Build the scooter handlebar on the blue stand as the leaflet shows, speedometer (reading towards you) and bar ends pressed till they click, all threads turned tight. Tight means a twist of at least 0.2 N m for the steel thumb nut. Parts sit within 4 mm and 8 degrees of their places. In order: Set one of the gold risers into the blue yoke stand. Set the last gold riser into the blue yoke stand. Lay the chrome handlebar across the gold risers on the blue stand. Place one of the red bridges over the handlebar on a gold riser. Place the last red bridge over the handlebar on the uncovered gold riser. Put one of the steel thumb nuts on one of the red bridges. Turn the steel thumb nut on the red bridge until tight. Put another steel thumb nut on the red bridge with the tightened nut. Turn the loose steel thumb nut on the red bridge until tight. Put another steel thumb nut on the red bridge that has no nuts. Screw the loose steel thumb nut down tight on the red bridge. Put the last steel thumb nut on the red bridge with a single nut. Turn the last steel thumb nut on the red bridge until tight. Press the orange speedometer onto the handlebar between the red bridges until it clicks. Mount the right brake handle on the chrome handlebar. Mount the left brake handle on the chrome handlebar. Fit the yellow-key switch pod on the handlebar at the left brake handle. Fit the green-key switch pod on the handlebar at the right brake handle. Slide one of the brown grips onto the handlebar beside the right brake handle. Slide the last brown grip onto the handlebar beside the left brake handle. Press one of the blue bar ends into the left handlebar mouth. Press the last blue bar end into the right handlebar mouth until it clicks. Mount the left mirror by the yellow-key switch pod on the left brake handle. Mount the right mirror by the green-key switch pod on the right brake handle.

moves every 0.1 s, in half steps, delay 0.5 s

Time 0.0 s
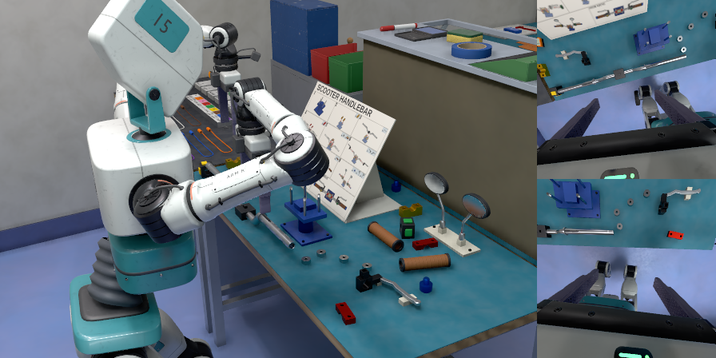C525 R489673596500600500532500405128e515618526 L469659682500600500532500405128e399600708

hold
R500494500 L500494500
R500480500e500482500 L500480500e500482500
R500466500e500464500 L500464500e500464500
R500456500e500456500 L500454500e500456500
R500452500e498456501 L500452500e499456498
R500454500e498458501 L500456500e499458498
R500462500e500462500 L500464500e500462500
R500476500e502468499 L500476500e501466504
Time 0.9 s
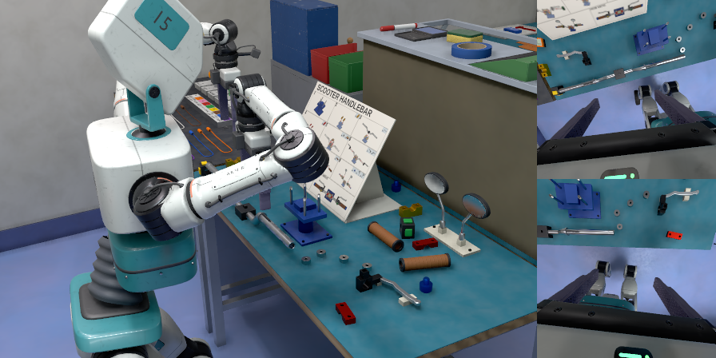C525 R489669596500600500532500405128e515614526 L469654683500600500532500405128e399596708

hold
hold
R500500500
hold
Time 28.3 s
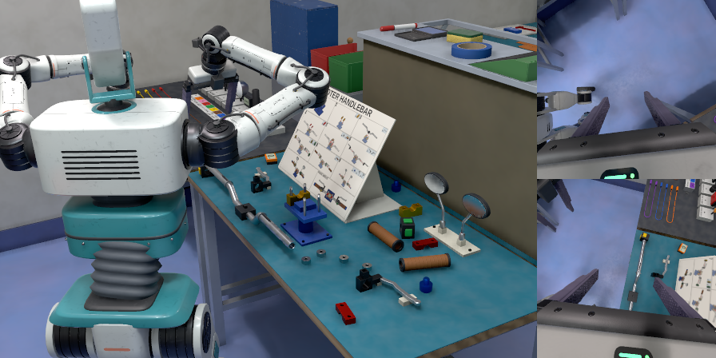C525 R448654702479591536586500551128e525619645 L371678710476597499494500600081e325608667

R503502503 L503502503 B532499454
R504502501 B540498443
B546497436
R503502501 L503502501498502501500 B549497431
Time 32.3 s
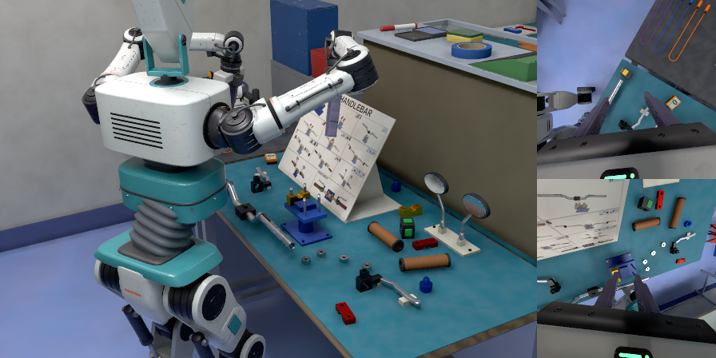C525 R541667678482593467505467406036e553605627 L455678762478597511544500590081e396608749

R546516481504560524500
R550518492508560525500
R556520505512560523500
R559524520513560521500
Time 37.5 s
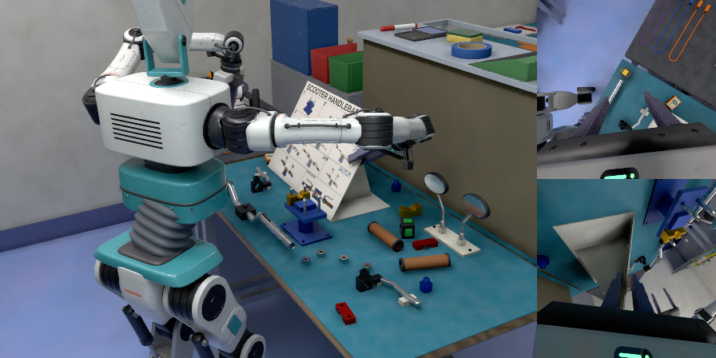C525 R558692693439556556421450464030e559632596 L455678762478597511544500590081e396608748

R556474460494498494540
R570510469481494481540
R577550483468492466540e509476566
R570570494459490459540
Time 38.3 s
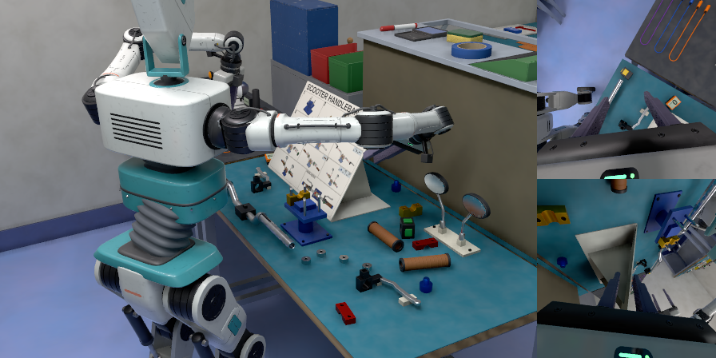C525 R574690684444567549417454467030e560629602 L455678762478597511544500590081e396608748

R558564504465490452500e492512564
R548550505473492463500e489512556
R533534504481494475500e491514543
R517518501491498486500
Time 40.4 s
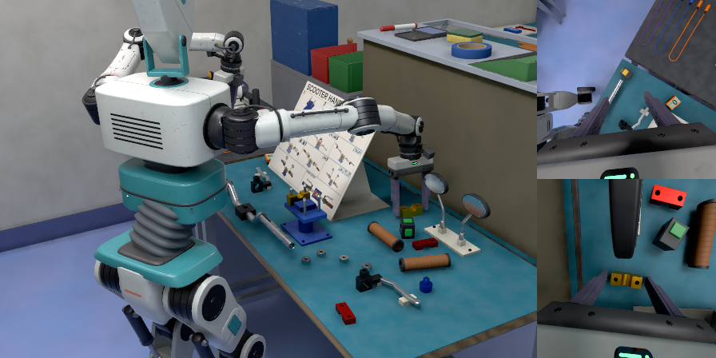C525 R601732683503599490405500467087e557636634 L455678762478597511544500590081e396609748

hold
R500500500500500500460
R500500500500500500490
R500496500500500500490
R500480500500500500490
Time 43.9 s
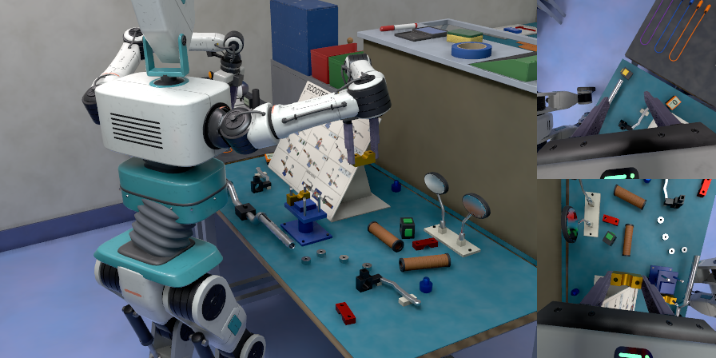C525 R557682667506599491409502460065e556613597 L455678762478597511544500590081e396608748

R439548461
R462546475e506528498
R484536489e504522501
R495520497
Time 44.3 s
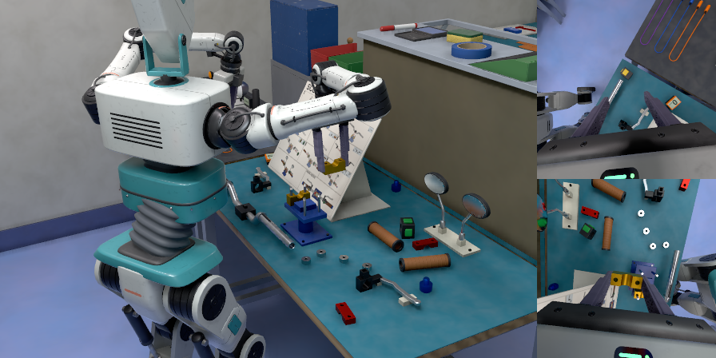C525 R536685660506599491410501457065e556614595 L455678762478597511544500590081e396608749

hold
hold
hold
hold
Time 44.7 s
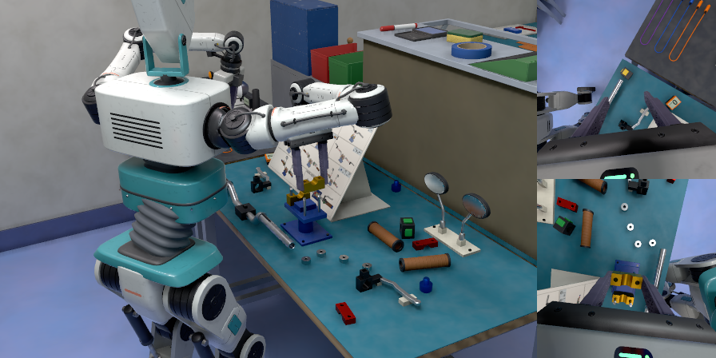C525 R525695653505599490410501456065e557618594 L455678762478597511544500590081e396608748

R501500502
R501504504501498502500
R503508503
R503510501
R500510500
R498510501
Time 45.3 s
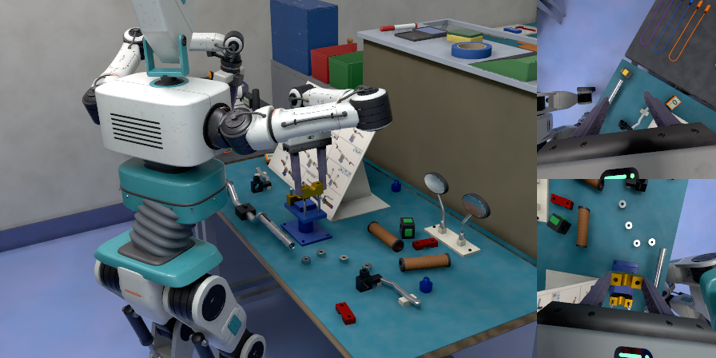C525 R524697653505599490410500456065e557619594 L455678762478597511544500590081e396608748

R500510500
R500510500502500499500
R498506501
R498506501
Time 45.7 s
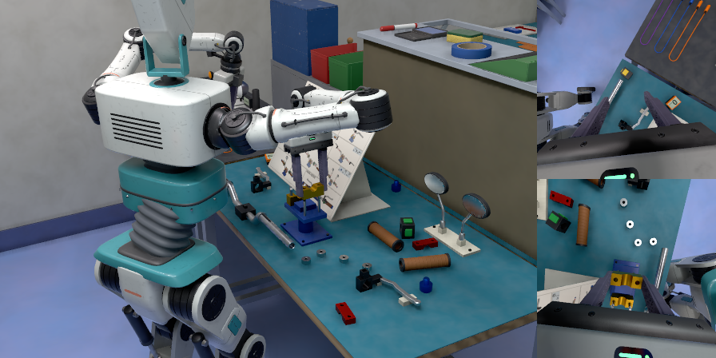C525 R525698654504599491410500456065e557619594 L455678762478597511544500590081e396608748

hold
R500500500500500500500
R500500500501500502500
hold
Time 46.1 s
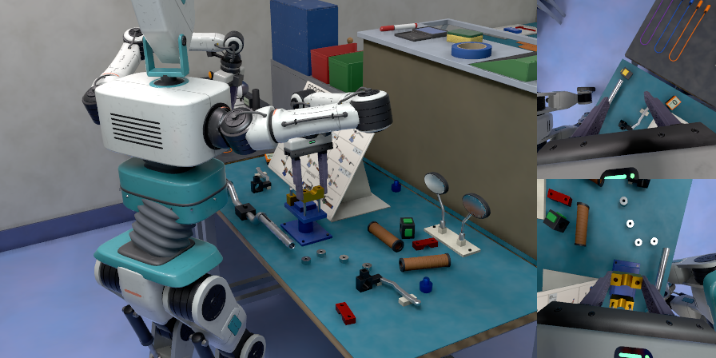C525 R525700654505599491410501456065e557620595 L455678762478597511544500590081e396608748

hold
hold
hold
R500500500498500501500
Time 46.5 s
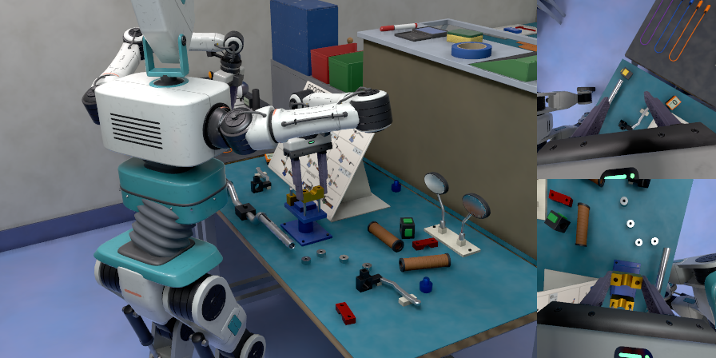C525 R525701654506599491410501456065e557620595 L455678762478597511544500590081e396609748

R501502502
hold
R499502503
hold
R496502501
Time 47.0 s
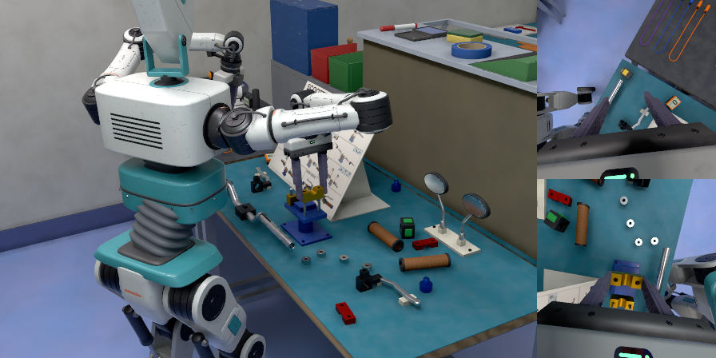C525 R525700654505599491410500456065e557620595 L455678762478597511544500590081e396608748

hold
R496502499
R497502497
R499502498
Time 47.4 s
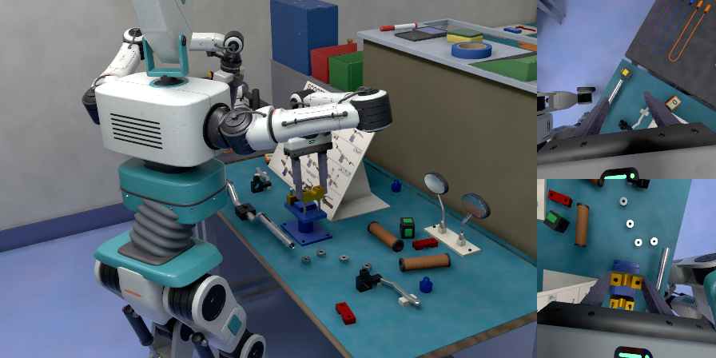C525 R525700654505599490410500456065e557620596 L455678762478597511544500590081e396608748

R501502497501500502500
R502502499
R503502501
R501500504
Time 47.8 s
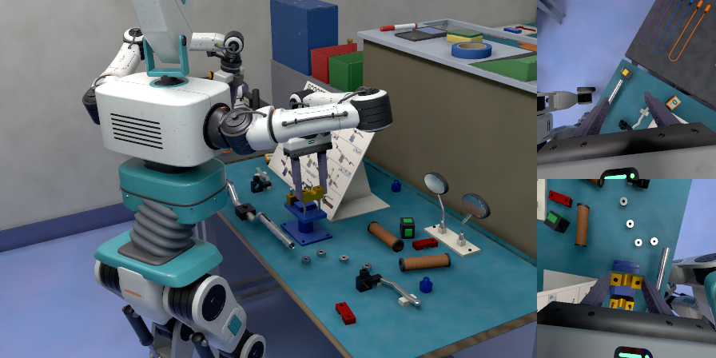C525 R525700653505599491410501456065e557620595 L455678762478597511544500590081e396608748

R499502503
R498502501
hold
hold
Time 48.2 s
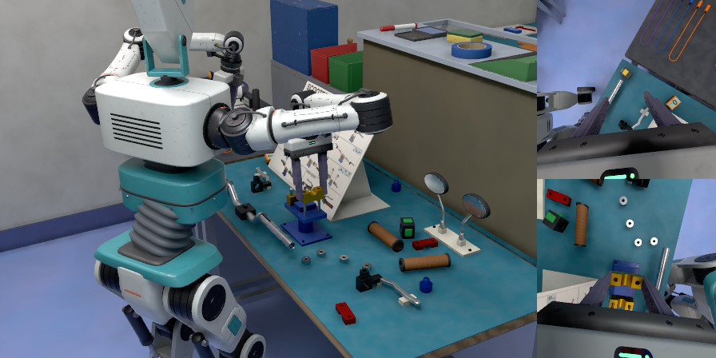C525 R525701653504600491410500456065e557621594 L455678762478597511544500590081e396609748

hold
hold
R498500501500502500500
hold
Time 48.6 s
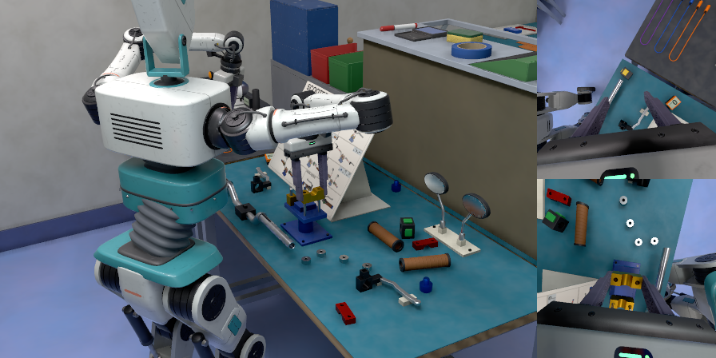C525 R525701654505599491410500456065e557620595 L455678762478597511544500590081e396608748

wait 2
R500516500
R500534500e505522503
R500542500
R500540500
R500530500
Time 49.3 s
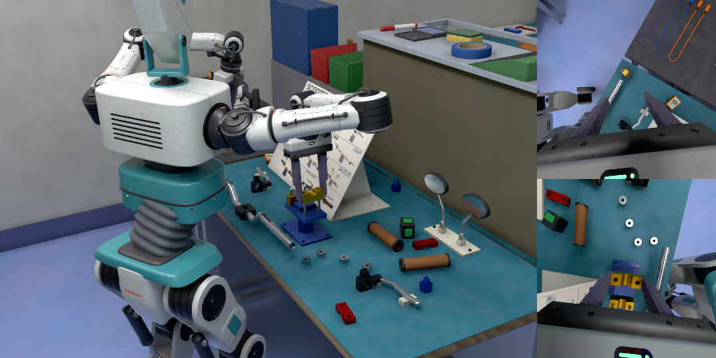C525 R525701654505599491410500456065e557620595 L455678762478597511544500590081e396608748

R500518500
R500508500
hold
hold
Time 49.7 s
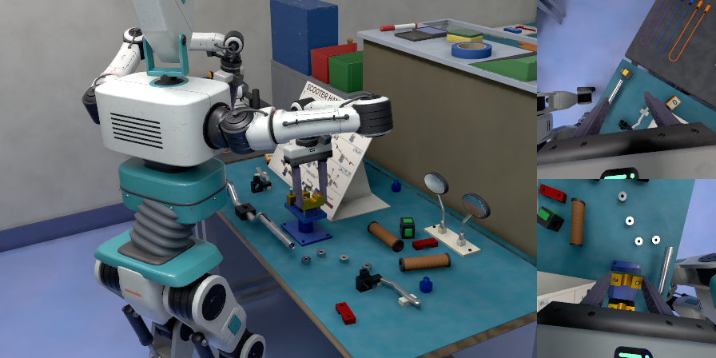C525 R525709653504599491410500457065e558624597 L455678762478597511544500590081e396608749

R500502500500500500516
hold
hold
hold
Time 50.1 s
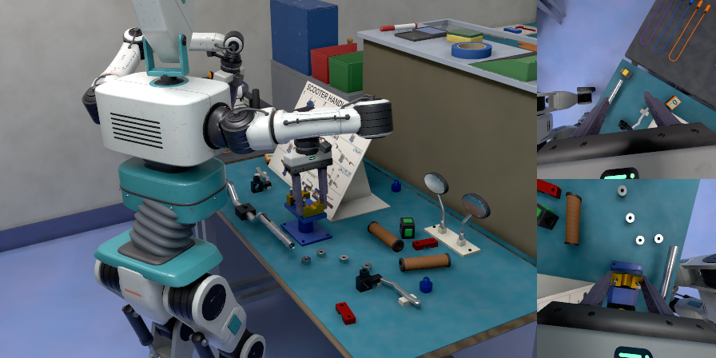C525 R525712653504599491410500457065e559625597 L455678762478597511544500590081e396608749

hold
hold
R501490502
R499472503
R492454509
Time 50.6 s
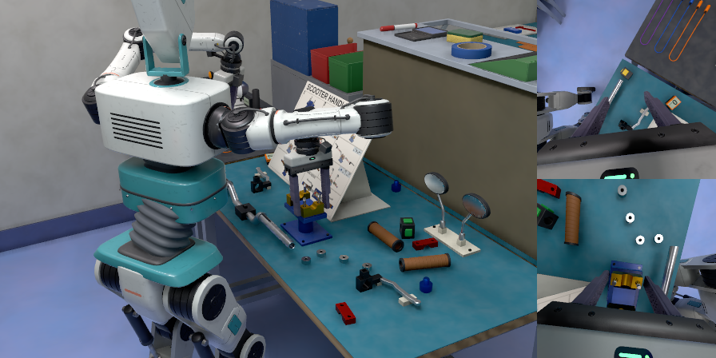C525 R525712654504599491410500457081e559625597 L455678762478597511544500590081e396608749

R482440516
R463444529501500502491
R443460544503498501500
R430478555503498501500
R424492557503500503500
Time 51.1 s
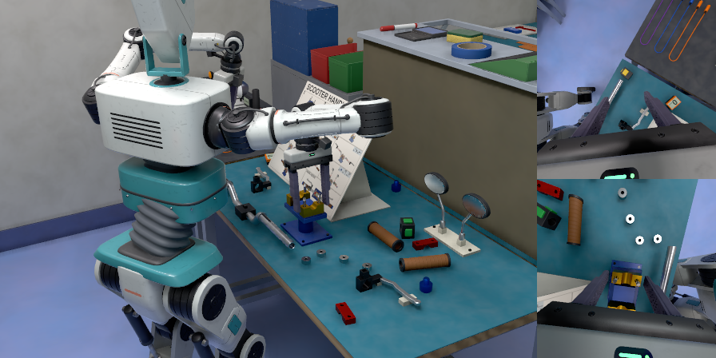C525 R524707654504600491410500457081e558623597 L455678762478597511544500590081e396608749

R423506559506500504500
R424516557506500504500e476486600
R426526556506500504500e469492599
R430536555506500504500
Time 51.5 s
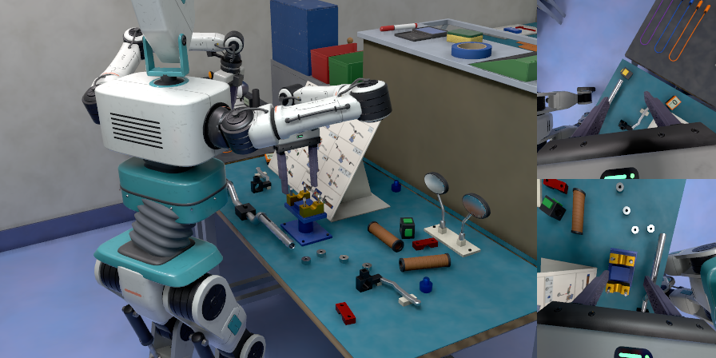C525 R515698662504600492410500456081e559618606 L455678762478597511544500590081e396608749

R433544552505500503500
R437550550505500503500
R440554547505500503500
R446556541505500503500
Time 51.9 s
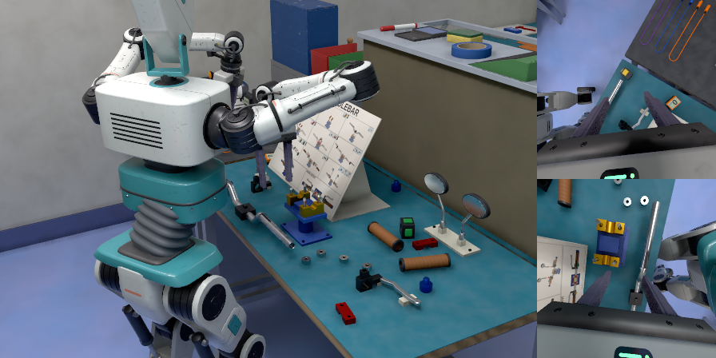C525 R498699674502600495410500456072e555612631 L455678762478597511544500590081e396608748

R456550533
R472536524
R484522514503500501500
hold
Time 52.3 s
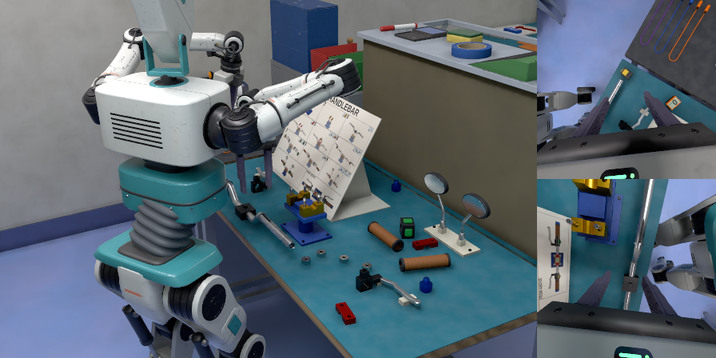C525 R481711687501600498410500456072e544618656 L455678762478597511544500590081e396608748

hold
hold
hold
hold
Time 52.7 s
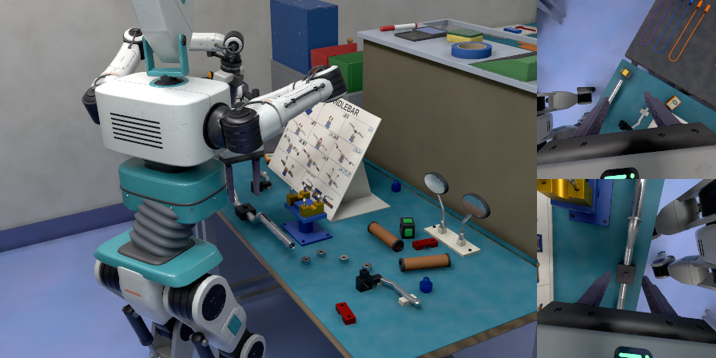C525 R474719692500600499410500456072e538623664 L455678762478597511544500590081e396608748

R501518502e499504503
R503538503e494514508
R503548503
R503550503
R502542499
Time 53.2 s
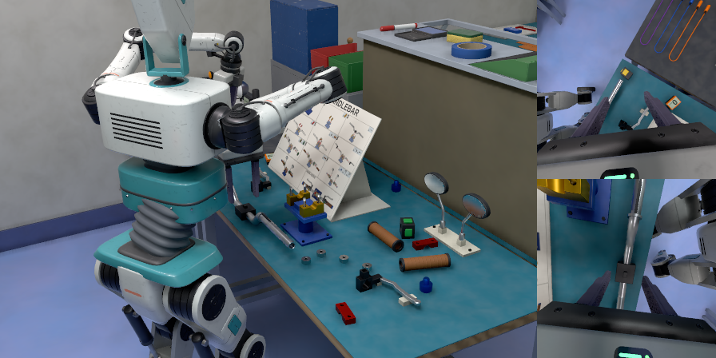C525 R474720692500600500410500456072e538624665 L455678762478597511544500590081e396608748

R502530499502500499500
R500514500
R500504500
hold
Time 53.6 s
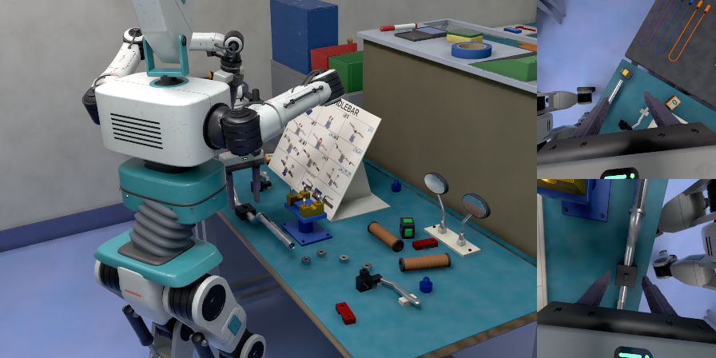C525 R475728693500600499410500456072e537629666 L455678762478597511544500590081e396608748

R500500500500500500460
R500500500500500500460
R500500500500500500460
hold
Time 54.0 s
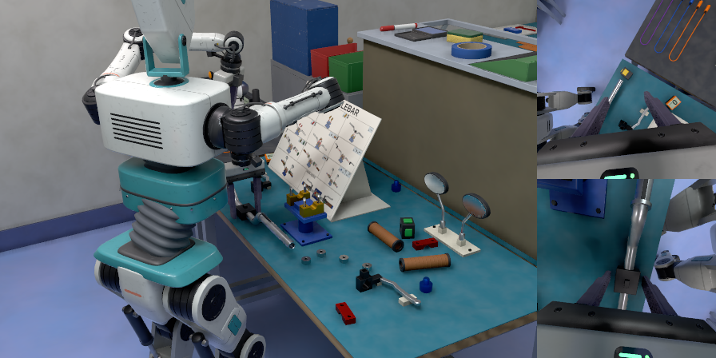C525 R475733693500600500410500456072e536631667 L455678762478597511544500590081e396608748

R500500500500500500460
R500500500500500500490
R500492500500500500490
R500480500500500500490
R499468503
R499462503
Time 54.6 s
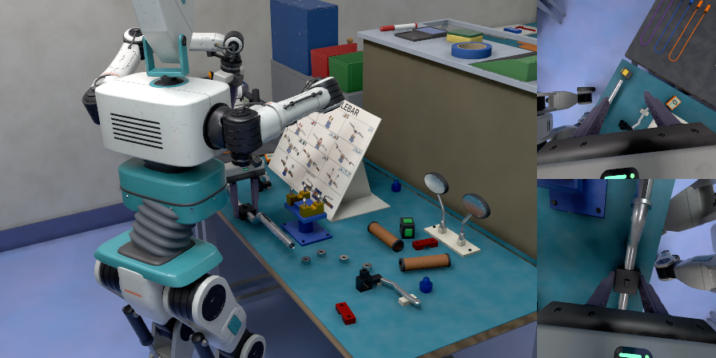C525 R475733693500600500410500456050e536632667 L455678762478597511544500590081e396608748

R501458502
R500460500
R500472500
hold
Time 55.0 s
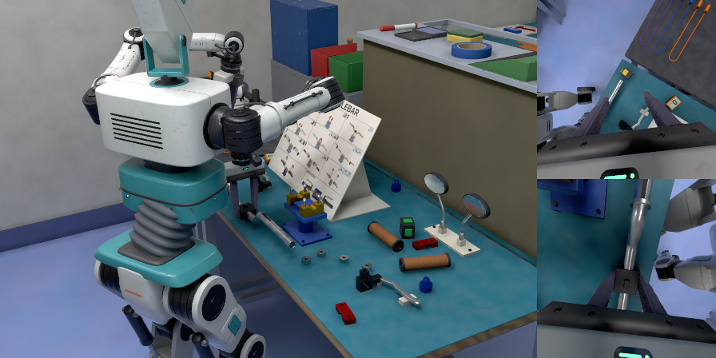C525 R475732693500600500410500456050e537631667 L456678762478597511544500590081e396609748

R500494500
hold
hold
R513484494
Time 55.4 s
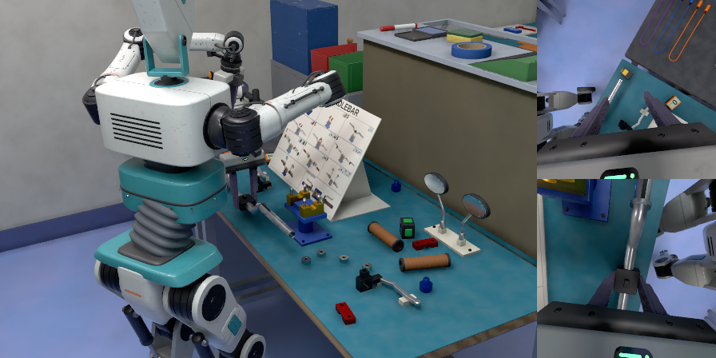C525 R475724693500600500410500456050e538626665 L455678762478597511544500590081e396608748

R527474485
R537462477
R541456472
R541450470e531464446
R538450468e526462445
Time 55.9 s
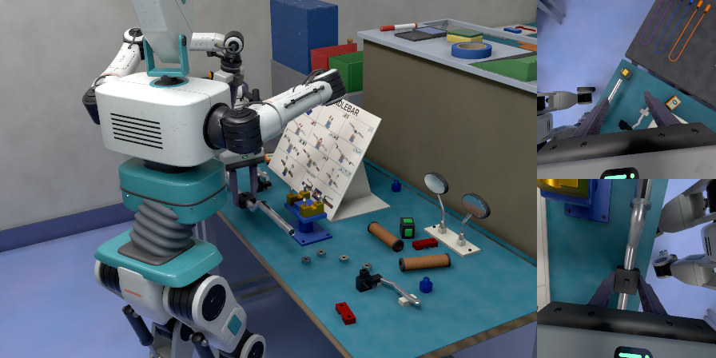C525 R475723693500600500410500456050e538626665 L455678762478597511544500590081e396608748

R536448467
R536448467
R538448468
R538450468
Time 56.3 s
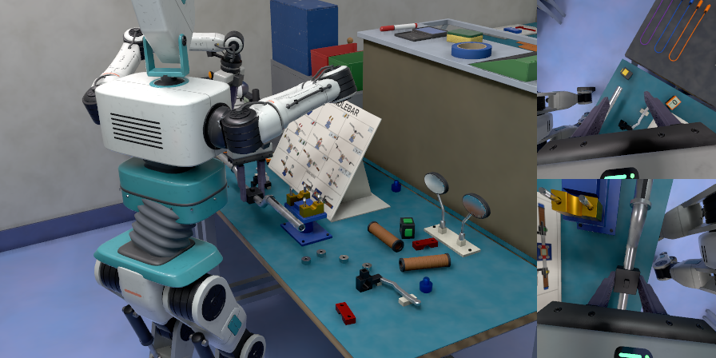C525 R482716688500600501410500456050e545621656 L455678762478597511544500590081e396608748

R542454469
R548458472499502498500
R552464472
R556472473e512504422
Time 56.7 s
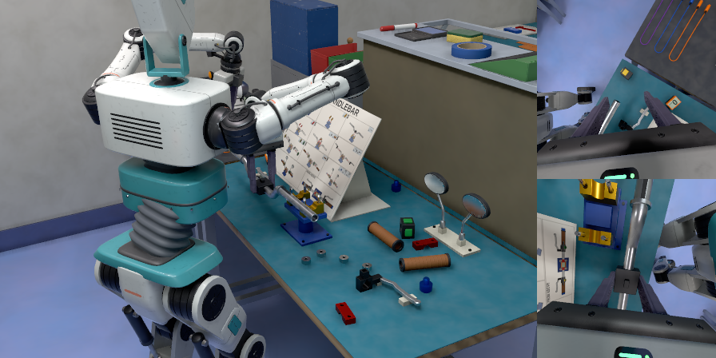C525 R492704680500600500410500456050e552613638 L455678762478597511544500590081e396609748

R560486472e510512421
R560496470e508524423
R554506467e504526429
R544514467
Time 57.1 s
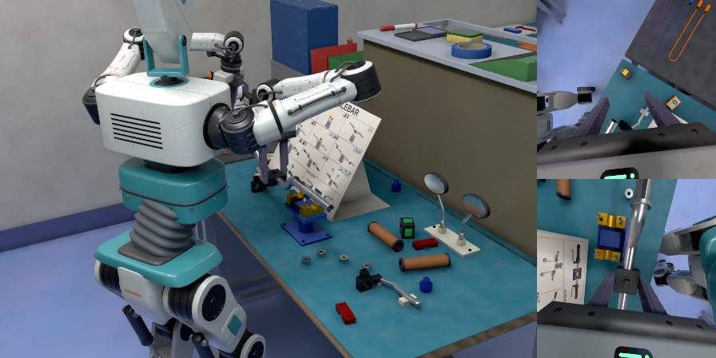C525 R500696674500600500410500456050e556612626 L455678762478597511544500590081e396609748

R527520479
R511522490
R503512497499500498500
R500500500
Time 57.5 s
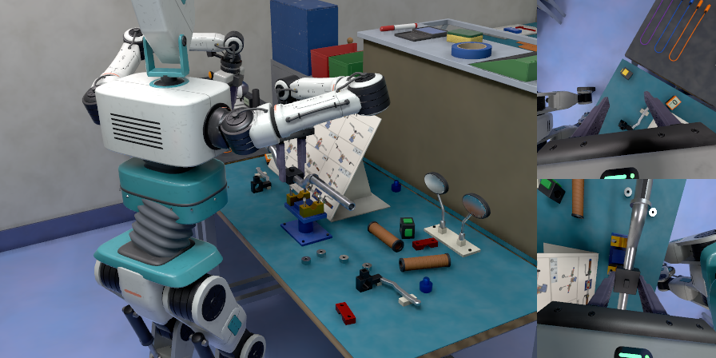C525 R513693668500600501410500456050e558616608 L455678762478597511544500590081e396609748

hold
hold
hold
R501498502
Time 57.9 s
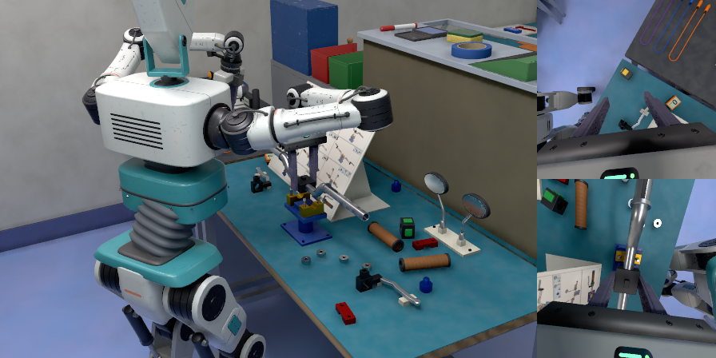C525 R520699663500600500410501456050e558621599 L456678762478597511544500590081e396609748

R503502501501500497500
R503504501
R500506500
R500506500
R500506500
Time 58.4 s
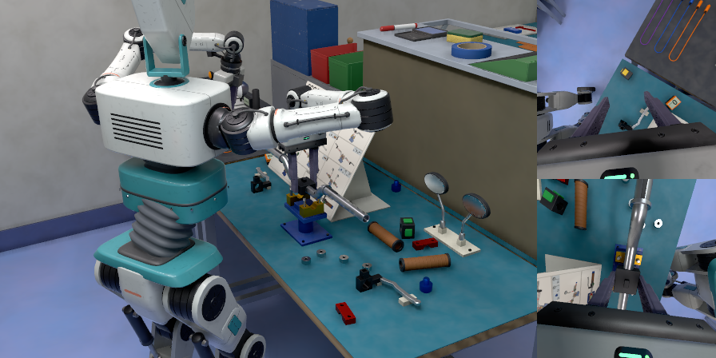C525 R520699663501600500410501456050e558621599 L455678762478597511544500590081e396609748

R500506500
R499506498
R500506500
R498506501
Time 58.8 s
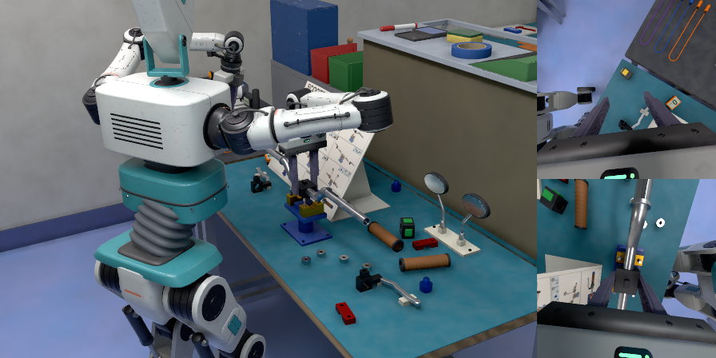C525 R520701663502600501410502456050e558621600 L456678762478597511544500590081e396609748

R498506501
R499506498
R500506500
R500506500
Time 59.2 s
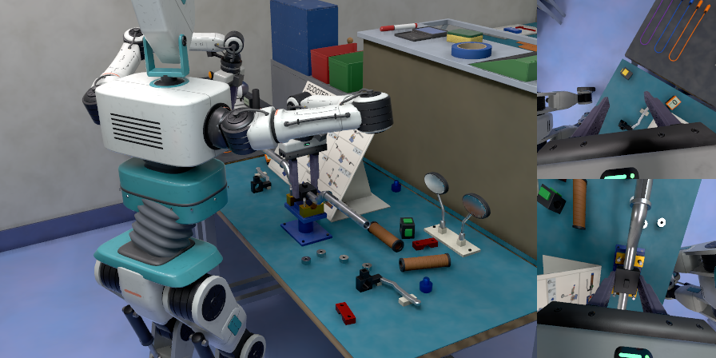C525 R521704663502600501410502456050e559622600 L456678762478597511544500590081e396609748

R500506500
R500506500
R500504500
R498504501
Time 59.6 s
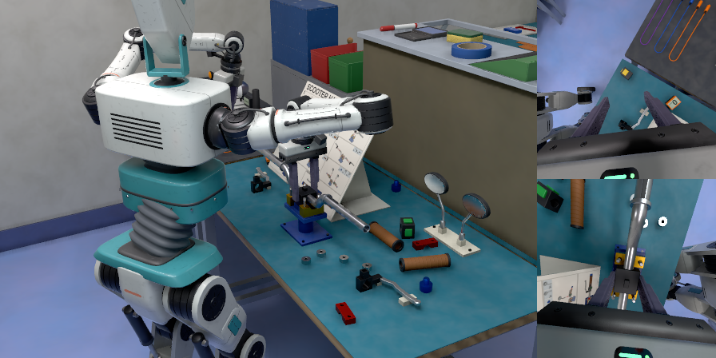C525 R521706663502600501410502456050e559623601 L456678762478597511544500590081e396609748

R498504501
hold
R500496500
hold
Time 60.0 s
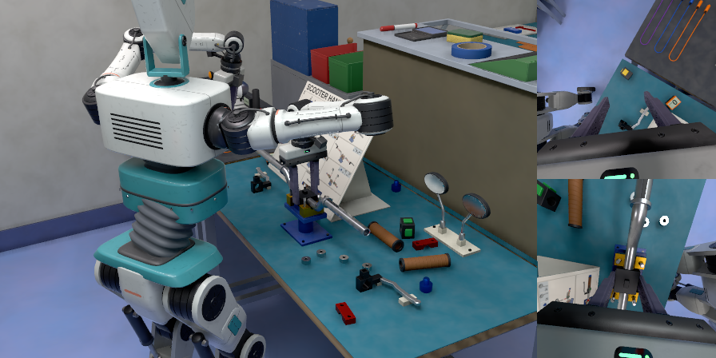C525 R521709663502600501410502456050e559624601 L456678762478597511544500590081e396609748

hold
hold
hold
hold
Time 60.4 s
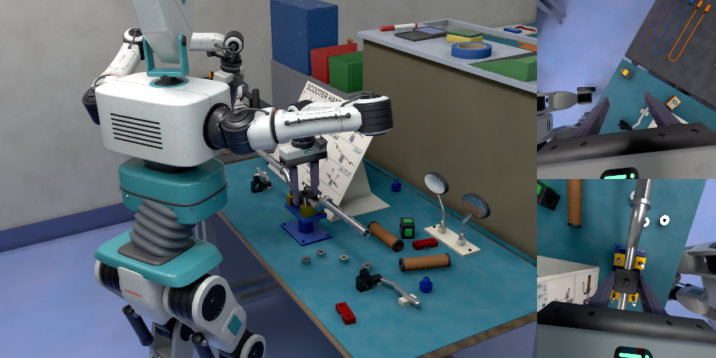C525 R521709663501600501410502456050e559625601 L456678762478597511544500590081e396609748

R499500498500500500516
hold
hold
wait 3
R500494500
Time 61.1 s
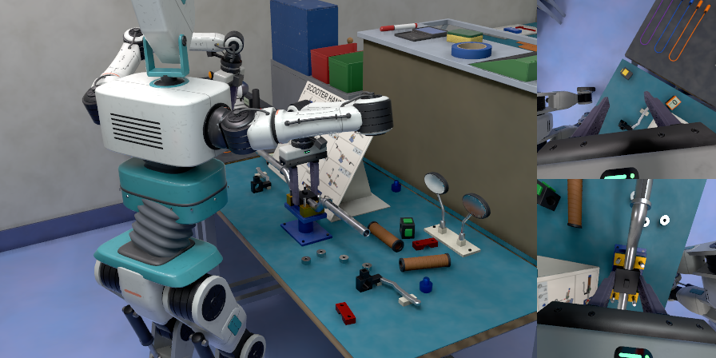C525 R521709663502600501410502456050e559625601 L455678762478597511544500590081e396609748

R500476500
R504454499
R515434499
R533432498500502500509
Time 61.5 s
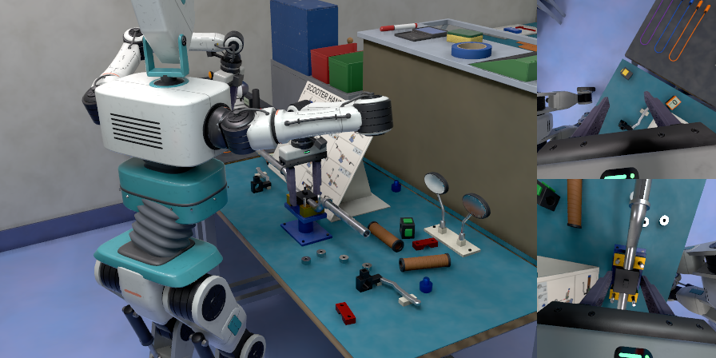C525 R520709663502600501410502456066e559625601 L455678762478597511544500590081e396609748

R561446494498504501500
R583470489498508501500
R593496482498512501500
R594512477500514500500
